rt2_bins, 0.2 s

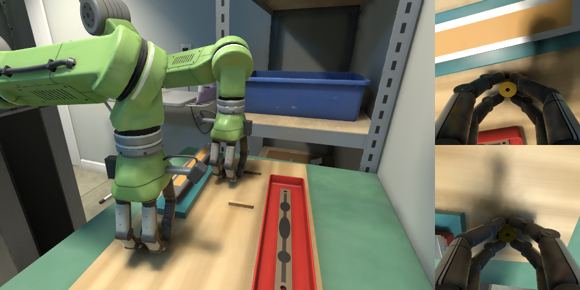R 439 -249 26, 0 0 -100, 3 -100 0, 5, tips 19 -10 146, 18 10 146, -18 11 146, -18 -10 146. L 528 -18 26, 0 0 -100, 32 95 0, 7, tips 18 10 147, 18 -12 147, -18 -12 147, -18 13 147. Base. Camera 598 -518 297, -18 91 -37, 98 19 -1

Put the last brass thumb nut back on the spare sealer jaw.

0 128 128 128 128 128 128 255 128 130 128 128 126 128 128 126 128 128 130 128 128 128 128 128 128 128 255 128 125 128 128 131 128 128 131 128 128 125 128 128 128 128
